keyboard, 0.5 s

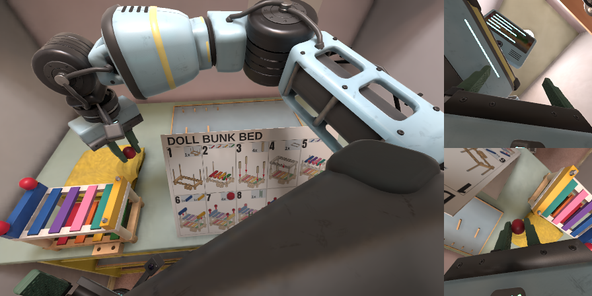R -222 331 265, 0 100 0, -61 0 -79, 26. L -146 245 -9, 17 -98 10, -93 -13 35, 110. Base. Head -30 50. Camera 551, 0 76 64, 100 0 0

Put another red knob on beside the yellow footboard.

R> a31 f19 s36 q30 x24
